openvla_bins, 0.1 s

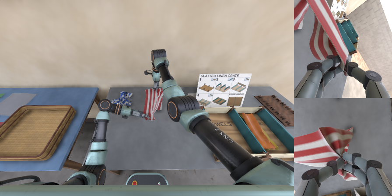R 62 -71 710, 0 67 74, 22 -72 66, 0, tips 0 -6 143, 12 7 145, -12 7 145. L -11 107 599, 94 25 24, 26 -8 -96, 0, tips 0 6 145, 12 -5 147, -12 -4 146. Base. Head 0 48. Camera 715, 0 -67 -74

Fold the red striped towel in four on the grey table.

129 130 130 128 128 128 0 128 128 128 128 128 128 128 128 128 128 128 128 128 128 128 0 128 128 128 128 128 128 128 128 128 128 128 128 128 128
